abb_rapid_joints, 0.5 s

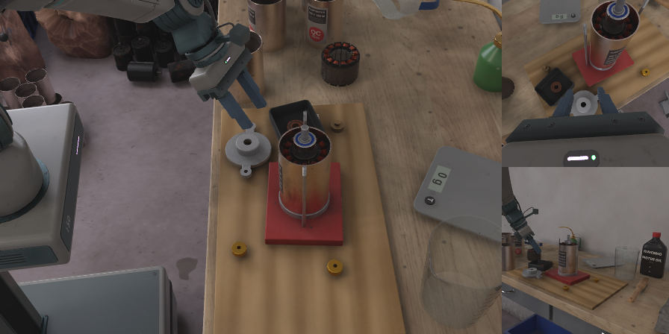R joints 51 26 74 125 -75 51 -78, 531 6 139, 46 -29 -84, -53 -85 1, 46. Torso joints 531. Camera 502 -737 868, 2 65 -76, 99 -10 -6
MoveAbsJ [50.7,26.0,73.6,125.2,-74.7,51.1,-78.4], vmax, fine, tool0;
g_MoveTo 45.8;
Set_torso [530.8];

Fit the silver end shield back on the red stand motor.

MoveAbsJ [32.8,31.7,60.2,135.2,-102.2,59.4,-45.4], vmax, fine, tool0;
